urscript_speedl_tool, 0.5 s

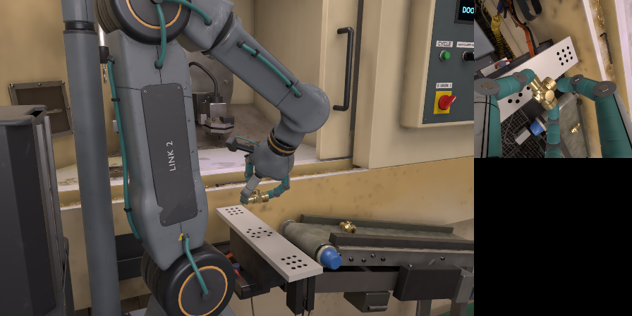R 37 246 771, -32 77 55, 55 -32 77, 43, tips 0 -35 147, 13 7 141, -32 20 147. Camera 1238, 0 22 98, 100 0 0

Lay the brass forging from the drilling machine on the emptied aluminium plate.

speedl(in_tool([-0.073, -0.049, 0.054, 0.00, -0.01, 0.00]), a=5)
rq_move(206)
set_thumb([0.000, 0.000, 0.000])
set_index([0.000, 0.000, 0.000])
set_middle([0.000, 0.000, 0.000])
